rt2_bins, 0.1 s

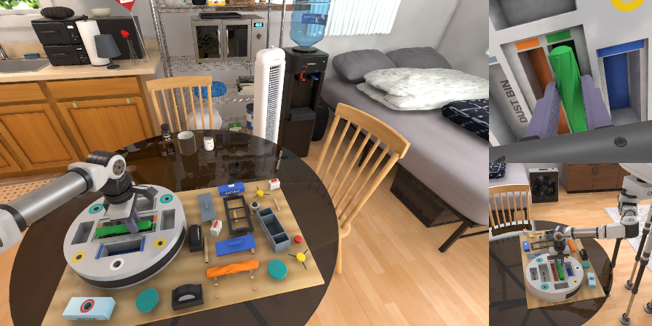R 760 112 100, 0 0 -100, -98 19 0, 24. Base. Camera 250 -32 655, 73 -30 -61, -37 -93 0

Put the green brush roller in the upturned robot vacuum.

0 128 128 126 128 128 128 255 128 128 128
